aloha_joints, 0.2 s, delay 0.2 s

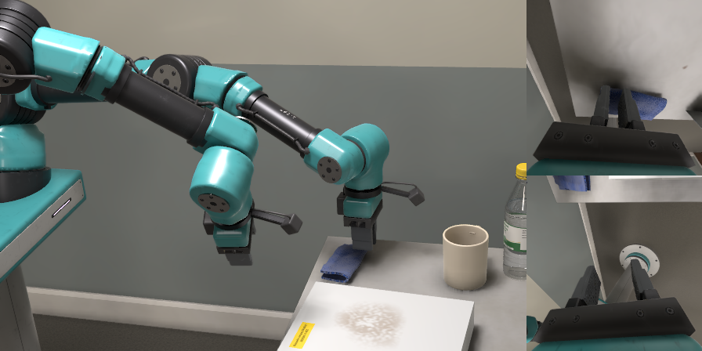R joints -4 47 82 12 54 -12, 683 -163 904, -7 49 -87, 14 -86 -50, 50. L joints -12 80 38 -19 67 17, 842 75 790, 0 -5 -100, -6 -100 5, 17. Camera 1156 -1371 1643, -30 85 -43, 95 29 -8
[-0.211, 1.393, 0.658, -0.323, 1.173, 0.292, 0.18, -0.068, 0.825, 1.440, 0.212, 0.948, -0.209, 0.53]

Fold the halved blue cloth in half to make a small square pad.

[-0.216, 1.404, 0.669, -0.368, 1.171, 0.339, 0.18, -0.068, 0.825, 1.439, 0.213, 0.948, -0.209, 0.53]
